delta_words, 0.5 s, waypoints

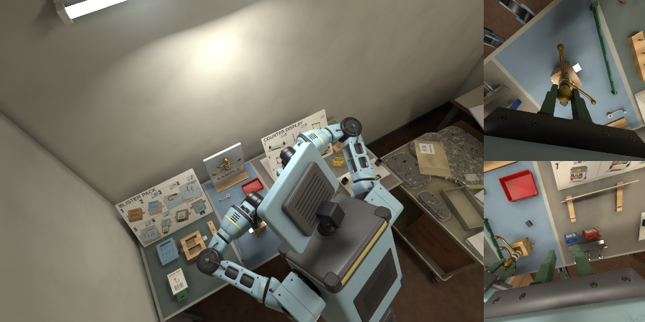R 110 1148 646, 0 100 -1, 89 0 46, 34. L -54 1252 499, -1 100 1, -95 -1 31, 26. Base. Camera 1394, -9 82 56, 99 11 0

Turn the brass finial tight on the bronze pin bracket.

R right 0 L right 0 cw 8 open 10 B500500500
